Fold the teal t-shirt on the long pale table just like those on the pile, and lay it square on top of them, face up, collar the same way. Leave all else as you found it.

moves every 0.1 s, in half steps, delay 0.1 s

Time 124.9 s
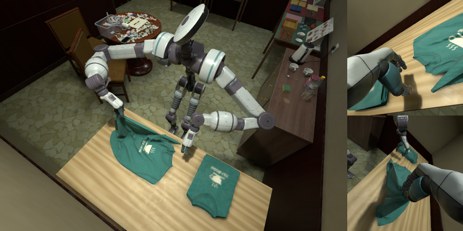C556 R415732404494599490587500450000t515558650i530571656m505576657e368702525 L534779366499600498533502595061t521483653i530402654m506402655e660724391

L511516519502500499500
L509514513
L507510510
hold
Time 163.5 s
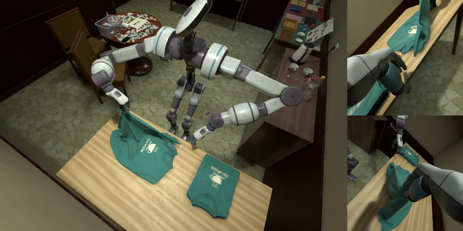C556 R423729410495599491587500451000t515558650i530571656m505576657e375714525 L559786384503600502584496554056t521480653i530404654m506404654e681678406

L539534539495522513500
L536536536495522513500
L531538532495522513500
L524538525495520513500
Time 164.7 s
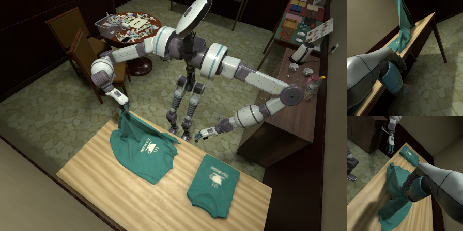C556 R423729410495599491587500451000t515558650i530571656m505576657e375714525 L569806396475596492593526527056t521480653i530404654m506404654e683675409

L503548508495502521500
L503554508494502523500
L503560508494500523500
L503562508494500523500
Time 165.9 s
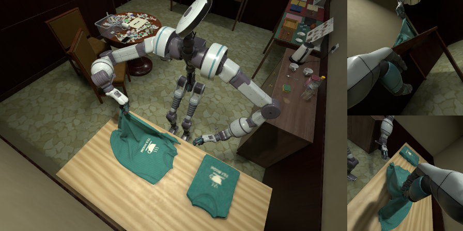C556 R423729410495599491587500451000t515558650i530571656m505576657e375714525 L567839399437576482573565521056t521480653i530404654m506404654e676716413

hold
L500506500
hold
hold
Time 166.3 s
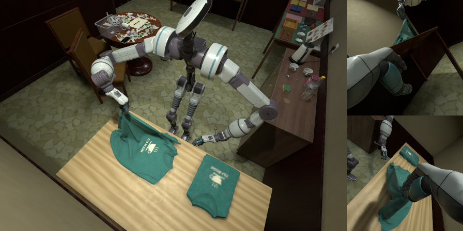C556 R423729410495599491587500451000t515558650i530571656m505576657e375714525 L567841399436574481571567521056t521480653i530404654m506404654e674720414

L500498500t500498500
L502492499501500497500t500497500i500503500m500503500
L502484499502500496500t500494500i500502500m500501500
L502474496503500493500t500499500i500500501m500501500
L504468495503500491500t500498500i500501500m500501500
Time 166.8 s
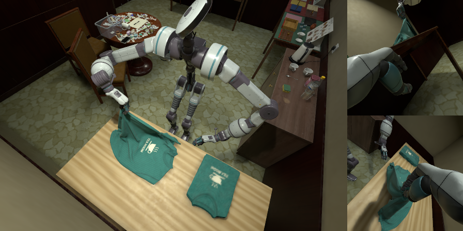C556 R423729410495599491587500451000t515558650i530571656m505576657e375714525 L567840399437575482572566521051t521477653i530406654m506406654e675718414

L504458495503500486500t500501500i500501500
L504452495504502485500t500501500
L504444495505502482500
L504440492506500481500
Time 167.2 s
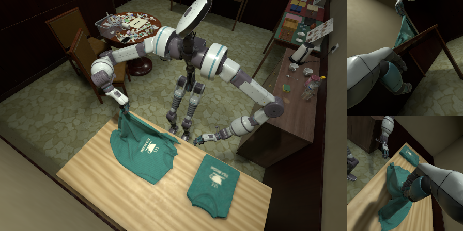C556 R423729410495599491587500451000t515558650i530571656m505576657e375714525 L568833399443581484578559522050t521476653i530407654m506407654e678708412

L503438493505500479500
L500440493505500479500
L498442494505500479500
L497442492507500478500
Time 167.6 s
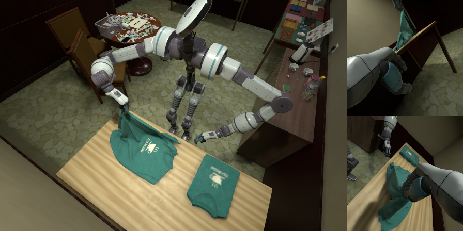C556 R423729410495599491587500451000t515558650i530571656m505576657e375714525 L569821397456589487585546524050t521477653i530407654m506407654e682693410

L497446495508500480500
L495448493506500481500
L495456496505500482500
L495460493505500482500
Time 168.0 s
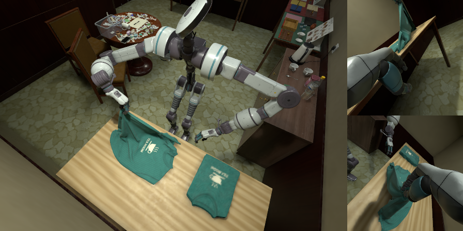C556 R423729410495599491587500451000t515558650i530571656m505576657e375714525 L569811396469595491591532526050t521477653i530407654m506407654e683680410

L495468496504500485500
L495472496505502487500
L496476498504500488500
L495476496504500488500
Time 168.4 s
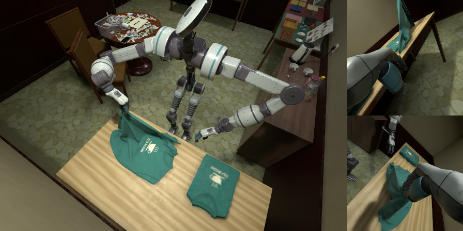C556 R423729410495599491587500451000t515558650i530571656m505576657e375714525 L569804396479598494594521527050t521477653i530407654m506407654e683673409

L492474496504496488500
L492470491504492488500
L487468487507486488500
L479466480507482488500
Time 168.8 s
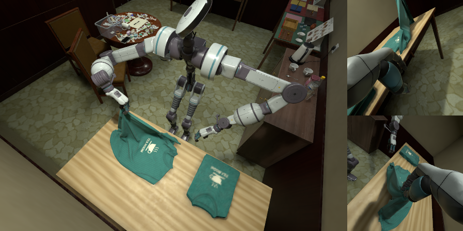C556 R423729410495599491587500451000t515558650i530571656m505576657e375714525 L568798395488599496595513530050t521477653i530407654m506407654e682668408

L471464476507480488500
L466464472507480488500
L461466471507478488500
L459470468505478489500
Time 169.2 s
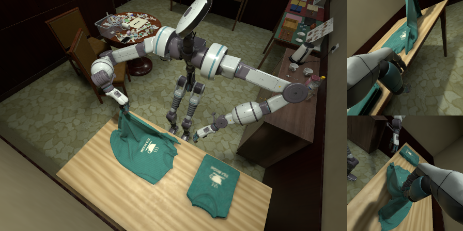C556 R423729410495599491587500451000t515558650i530571656m505576657e375714525 L564792390496600500591503542050t521477653i530407654m506407654e680667405

L457472469505478489500
L457474469505480489500e509644538
L459480472507480488500e497664538
L460486477507480488500e478662527
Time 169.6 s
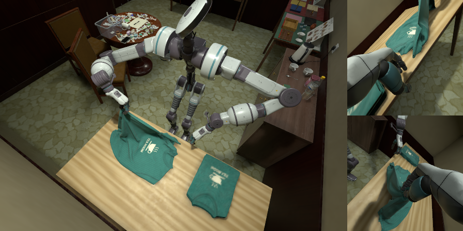C556 R423729410495599491587500451000t515558650i530571656m505576657e375714525 L556786384504600504584495555050t521477653i530407654m506407654e682686409

L459488479503480491500
L461494485500478493500
L464500490498478497500
L463502496496478501500
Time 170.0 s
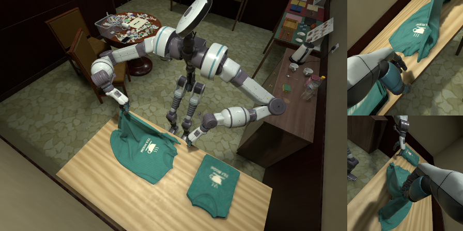C556 R423729410495599491587500451000t515558650i530571656m505576657e375714525 L548783380509599509575487565050t521477653i530407654m506407654e676714413

L462502497494478502500
L460502501494476502500
L456502503494476502500
L453504503494478502500
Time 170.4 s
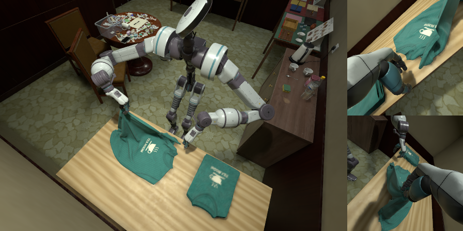C556 R423729410495599491587500451000t515558650i530571656m505576657e375714525 L541784380507599508564489576050t521477653i530407654m506407654e668731414

L455506504495478503500
L456506506495478503500
L457506508496478501500
L457506508496478501500
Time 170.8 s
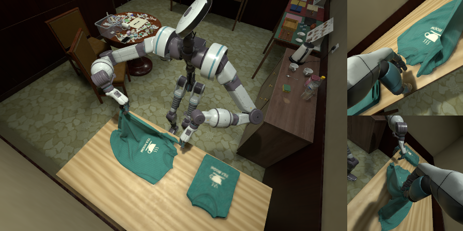C556 R423729410495599491587500451000t515558650i530571656m505576657e375714525 L532785380504600506551493586050t521477653i530407654m506407654e657747417

L460508508494478502500
L462510509494478502500
L465510509494478502500
L468510507497478502500
